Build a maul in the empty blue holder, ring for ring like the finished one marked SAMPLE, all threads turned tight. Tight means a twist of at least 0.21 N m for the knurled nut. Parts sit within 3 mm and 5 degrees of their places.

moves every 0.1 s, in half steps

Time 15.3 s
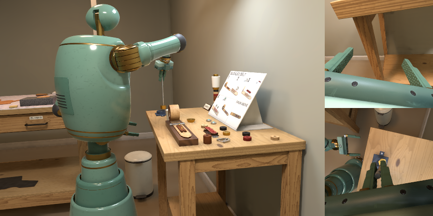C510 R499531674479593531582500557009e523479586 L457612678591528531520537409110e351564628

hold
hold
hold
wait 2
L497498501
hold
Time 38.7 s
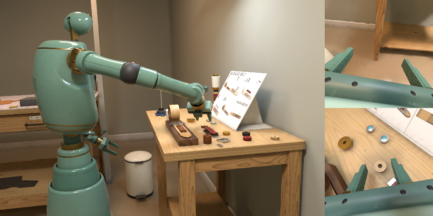C510 R553573573528568567592500462054e472511519 L418652692584554511506512401110e330568666

R501500503500484500500
R503512507500474500500
R504522512500468500500
R503536517500478500500
R502544516
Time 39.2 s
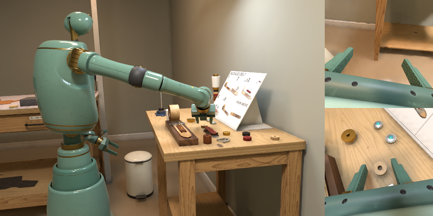C510 R554579576514568572598500481054e478516532 L418653693584554511506512401110e330568666

R499536509
R501520503500500500468
hold
hold
hold
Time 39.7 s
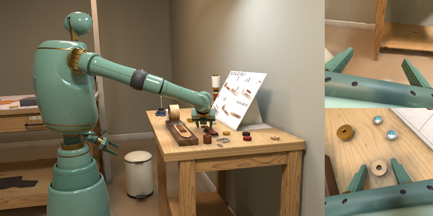C510 R554583577514568572598500481053e479520537 L418653692584554511506512401110e330568666

hold
hold
hold
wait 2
R500482500
R498464503
